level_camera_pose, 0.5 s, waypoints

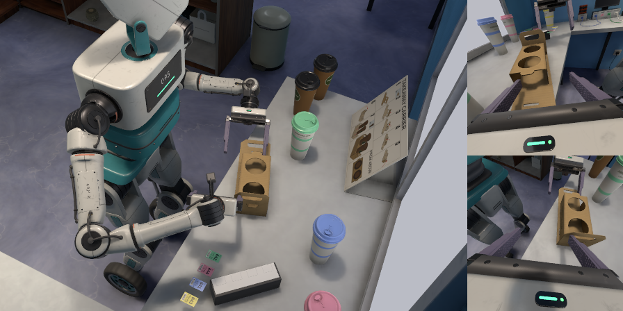R 9 1227 854, 7 72 69, 99 0 -10, 128. L 105 1292 1103, -9 36 -93, -100 1 9, 128. Base. Camera 1334, 4 77 64, 100 -5 0
R502807463507572569599500490128 L526823526491536407400501509128 B500500500

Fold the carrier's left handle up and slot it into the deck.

R502807464 L537826540492551414400500510128
